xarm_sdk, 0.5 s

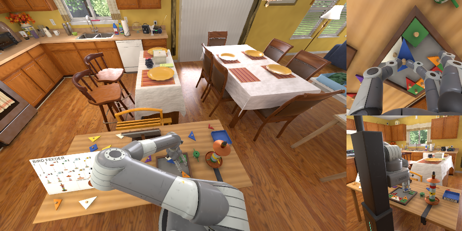R 367 195 81, -3 -5 -100, -63 -78 6, 8, tips 0 -17 176, 30 94 177, 0 14 178, -30 99 175. Base. Camera 18 165 992, 66 7 -75, 11 -99 0
arm.set_servo_cartesian([366.5, 194.8, 81.2, 176.7, -0.1, -39.1])
arm.set_gripper_position(42)
arm.move_thumb(0.0, -17.0, 175.5)
arm.move_index(30.3, 94.4, 176.6)
arm.move_middle(0.0, 13.8, 177.5)
arm.move_ring(-30.3, 99.1, 175.1)
base.move(0.0, 0.0, 0.0)

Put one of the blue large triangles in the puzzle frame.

arm.set_servo_cartesian([331.8, 199.4, 75.5, 176.3, 0.1, -58.8])
arm.set_gripper_position(0)
arm.move_thumb(0.0, -8.0, 172.2)
arm.move_index(30.3, 94.3, 176.7)
arm.move_middle(0.0, -0.4, 171.9)
arm.move_ring(-30.3, 98.9, 175.1)
base.move(0.2, 0.0, 0.0)
